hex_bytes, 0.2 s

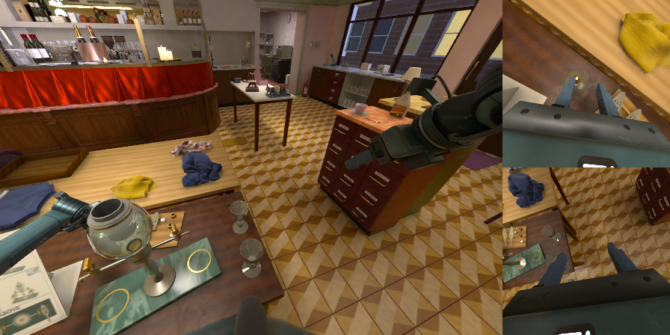R 258 212 314, -15 81 57, 97 0 26, 76. L -604 551 416, -43 79 44, 71 0 71, 40. Base. Head 0 36. Camera 1439, 0 59 81, 100 0 0

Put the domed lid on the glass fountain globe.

8008008008008008004E47D875A8FA8827F4755A39800800800800800
